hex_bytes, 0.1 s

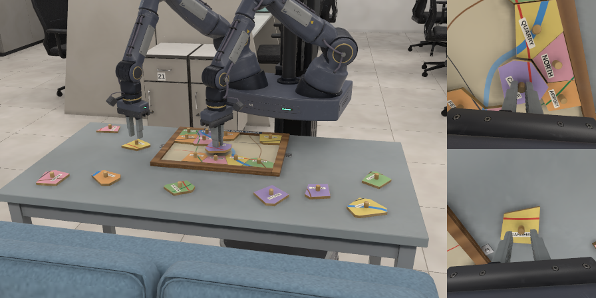R -321 621 1543, 0 100 0, -83 0 56, 29. L -32 622 1452, 0 100 0, -65 0 -76, 12. Base. Camera 1450, -1 41 91, 100 2 0

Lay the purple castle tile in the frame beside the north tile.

7FA805840800800800BC97FC7FB824800800800EB3800800800
